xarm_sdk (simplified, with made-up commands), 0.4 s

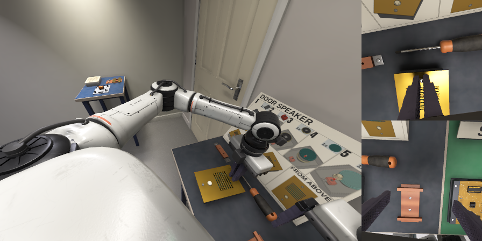R 325 -107 129, 0 0 -100, -51 -86 0, 128. L 441 93 54, -3 2 -100, -44 -90 0, 7. Base. Camera 128 63 518, 53 57 -62, 73 -68 0
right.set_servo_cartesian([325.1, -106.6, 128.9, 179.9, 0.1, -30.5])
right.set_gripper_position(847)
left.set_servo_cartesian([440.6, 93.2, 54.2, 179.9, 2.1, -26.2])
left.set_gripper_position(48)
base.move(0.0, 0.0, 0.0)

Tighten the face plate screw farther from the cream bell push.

right.set_servo_cartesian([325.1, -106.7, 128.7, 179.9, 0.1, -30.5])
right.set_gripper_position(850)
left.set_servo_cartesian([440.6, 93.0, 53.3, 178.4, 1.6, -77.5])
left.set_gripper_position(32)
base.move(0.1, 0.0, 0.0)
